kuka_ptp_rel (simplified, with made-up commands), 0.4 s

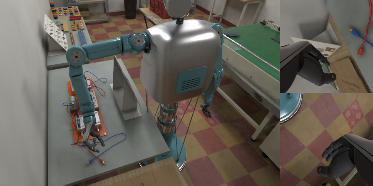R joints -14 14 0 33 0 -23 0, -22 -415 569, -68 -22 -70, 73 -11 -67, 25, tips 15 27 124, 21 67 125, 4 67 126. L joints -42 95 -65 99 -100 40 -63, -225 540 930, -64 -52 -57, 57 -82 10, 14, tips 15 -27 125, 16 -67 126, 6 -44 74. Torso joints 436. Base. Camera -797 554 1795, 69 -28 -67, -36 -93 2

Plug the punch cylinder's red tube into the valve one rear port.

R: GRIP(25.3)
L: PTP_REL {A1 3.21, A2 -12.14, A3 2.93, A4 -6.61, A5 -18.13, A6 8.97, A7 19.92}
L: GRIP(14.0)
